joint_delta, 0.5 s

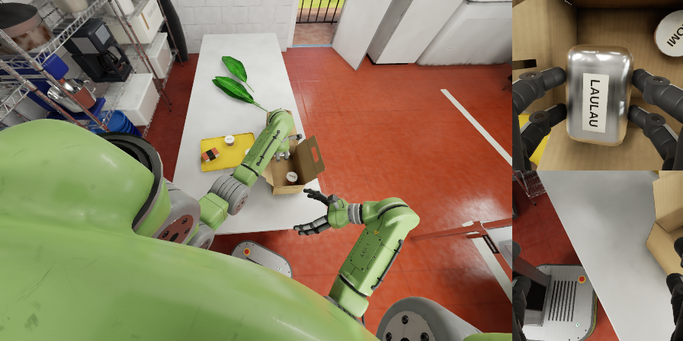R joints 10 -39 55 97 128 -161 84, 322 -54 229, -10 77 -64, 99 7 -7, 126, tips 18 -74 147, 18 74 147, -18 74 147, -18 -74 147. L joints -7 -3 58 50 37 -110 73, 586 128 143, 22 -5 -97, -85 -50 -17, 54, tips 18 35 146, 18 -35 146, -18 -34 146, -18 35 146. Torso joints 783. Base. Camera 92 28 832, 44 21 -87, 43 -90 0

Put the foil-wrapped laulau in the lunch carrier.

L503523399478436645429486t500496499i500508499m500509499r500491498 B500500500
